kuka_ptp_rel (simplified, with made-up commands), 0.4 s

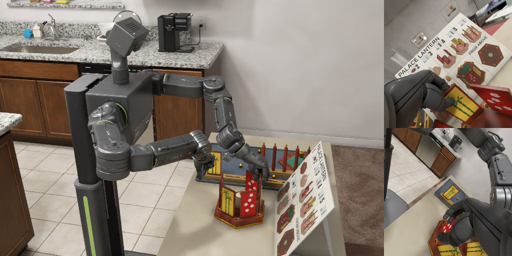R joints 103 66 -108 121 117 -54 -47, 401 -168 194, 0 0 -100, -1 100 0, 26, tips 12 20 104, 20 59 106, 5 59 105, -8 34 56, -18 33 50. L joints 91 2 -107 78 43 -62 90, 609 -101 152, 20 -4 -98, -97 12 -21, 2, tips 13 -33 104, 19 -48 106, 3 -46 106, -8 -34 56, -18 -33 50. Torso joints 768. Base. Camera 676 -1397 979, -22 88 -43, 97 23 -2

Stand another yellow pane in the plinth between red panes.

R: GRIP(26.0)
L: PTP_REL {A1 -1.13, A2 -0.17, A3 -0.37, A4 -0.60, A5 -1.13, A6 0.48, A7 0.45}
L: GRIP(0.0)
